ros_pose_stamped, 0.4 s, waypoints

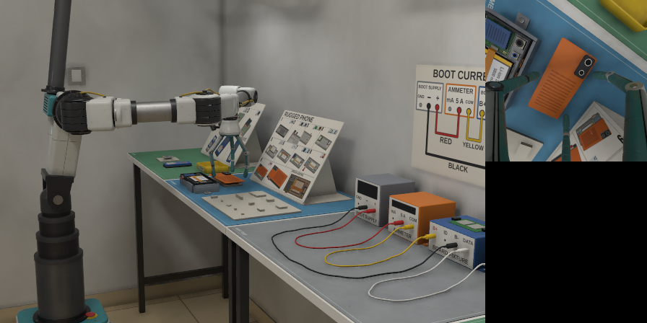R 647 -8 37, 0 0 -100, 100 1 0, 120, tips 0 -66 200, 57 33 200, -57 33 200. Base. Camera -232 -2102 518, 40 90 -19, 91 -41 0
pose: {position: {x: 0.6470, y: -0.0078, z: 0.0366}, orientation: {x: 0.704, y: 0.710, z: -0.001, w: 0.002}}
gripper: {position: 0.1198}
thumb: {thumb_x: 0.0000, thumb_y: -0.0663, thumb_z: 0.1996}
index: {index_x: 0.0573, index_y: 0.0332, index_z: 0.1996}
middle: {middle_x: -0.0572, middle_y: 0.0334, middle_z: 0.1998}
base: {forward: 0.0000, left: 0.0000, turn_left: 0.000}

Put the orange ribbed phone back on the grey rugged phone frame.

pose: {position: {x: 0.6465, y: -0.0087, z: 0.0223}, orientation: {x: 0.704, y: 0.710, z: 0.000, w: 0.001}}
gripper: {position: 0.1202}
thumb: {thumb_x: 0.0000, thumb_y: -0.0669, thumb_z: 0.1996}
index: {index_x: 0.0571, index_y: 0.0337, index_z: 0.1995}
middle: {middle_x: -0.0575, middle_y: 0.0337, middle_z: 0.1998}
base: {forward: -0.0001, left: 0.0000, turn_left: 0.000}
